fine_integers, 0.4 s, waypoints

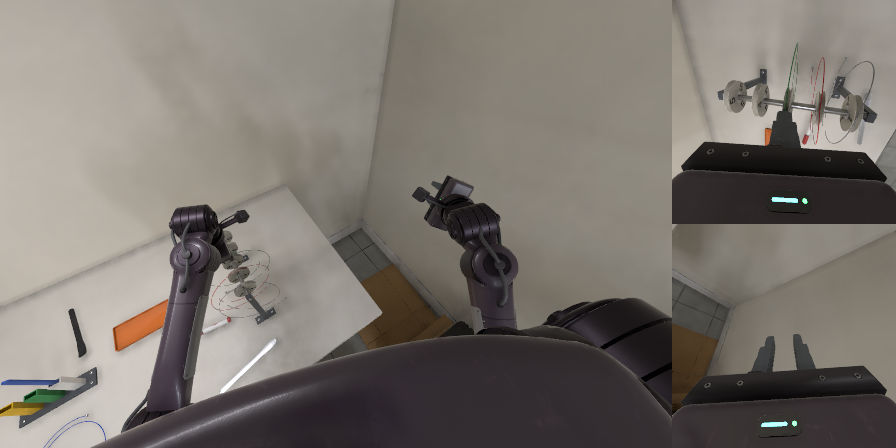R 481 -377 390, 83 -25 -50, 36 -44 82, 26. L 519 197 250, 20 7 -98, -93 -30 -21, 0. Base. Camera 125 -20 847, 57 -15 -81, -26 -97 0
48126,-37665,39009,19919,10246,9312,2600,51887,19664,25015,-23923,17481,-1735,0,0,0,0

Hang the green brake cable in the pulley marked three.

48133,-37666,39008,19917,10248,9304,2600,51855,19976,24122,-24009,17541,-1703,0,-21,-12,0
